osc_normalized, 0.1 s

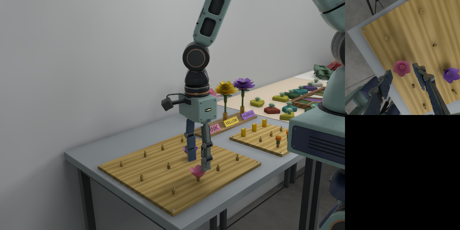R 322 226 69, 0 -1 -100, 98 -20 0, 57. Base. Camera -254 817 475, 71 -62 -32, -67 -75 -4

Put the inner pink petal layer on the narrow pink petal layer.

[-0.005, 0.004, -0.025, 0.001, 0.000, -0.028, 0.18, 0.000, 0.000, 0.000]
